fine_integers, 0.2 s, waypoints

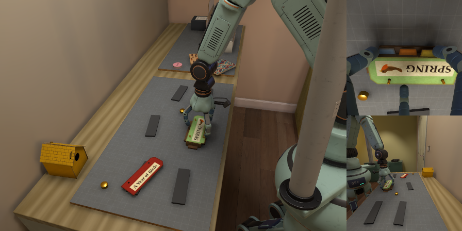R 352 185 44, 0 2 -100, -28 96 2, 94, tips 0 -53 146, 50 29 146, -46 26 147. Base. Camera -254 610 690, 70 -35 -63, -48 -88 -5
35209,18538,4404,4409,-31103,-240,9384,0,-5343,14647,4997,2939,14639,-4634,2645,14697,0,0,0

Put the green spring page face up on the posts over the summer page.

35182,18534,4309,4417,-31139,-200,9444,0,-5364,14647,4997,2939,14739,-4658,2645,14695,5,0,0
